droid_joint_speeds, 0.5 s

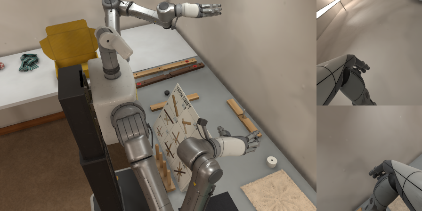R joints 6 52 55 134 -99 89 -100, 424 -369 395, 53 73 -43, 81 -59 0, 104, tips 9 -10 133, 25 112 135, 7 113 135, -11 113 131. L joints 48 103 -42 133 -6 -26 40, 603 312 506, 96 24 -15, -27 92 -29, 104, tips 9 10 133, 25 -112 135, 6 -113 135, -11 -113 131. Torso joints 691. Base. Camera 37 -913 1125, 15 71 -69, 96 -26 -6

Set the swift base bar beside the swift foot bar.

[0.00, 0.00, 0.00, 0.00, 0.00, 0.00, 0.00, 0.00, 0.000, 0.000, 0.000, 0.000, 0.000, 0.000, 0.000, 0.000, 0.000, 0.000, 0.000, 0.000, 0.05, 0.14, -0.24, 0.09, 1.09, -0.77, 1.09, 0.00, 0.000, 0.000, 0.000, 0.000, 0.000, 0.000, 0.000, 0.000, 0.000, 0.000, 0.000, 0.000, -0.001, 0.000, 0.000, 0.000]
